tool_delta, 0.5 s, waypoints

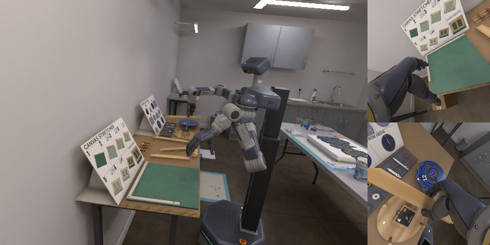R 85 468 1660, -1 97 -25, 5 25 97, 34, tips 15 21 124, 23 70 125, 7 70 125, -10 43 56, -22 42 51. L 117 407 833, 0 100 0, 99 0 12, 96, tips 15 12 123, 21 -106 124, 4 -106 125, -13 -107 122, -28 -104 102. Base. Camera 626, 3 31 95, 100 -9 0

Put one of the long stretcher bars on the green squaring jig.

R500499500500500500485t502523494i499488497m499489496r500500500l500500500 L499500501500500500500 B484649500
